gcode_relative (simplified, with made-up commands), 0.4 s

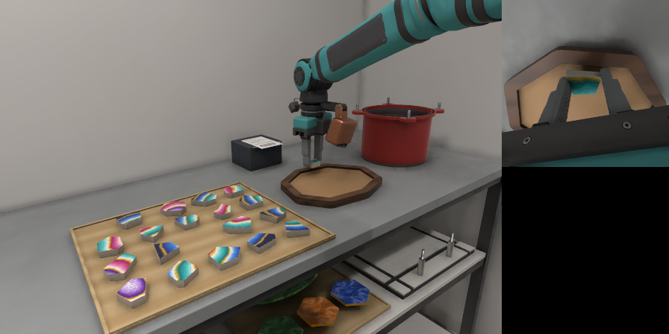R 642 -142 54, 0 1 -100, 8 -100 -1, 39. Camera 23 556 359, 74 -58 -33, -63 -78 -4

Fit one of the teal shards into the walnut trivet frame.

G91 G1 X-0.1 Y1.5 Z-0.2 A0.0 B0.0 C0.0 S28.8
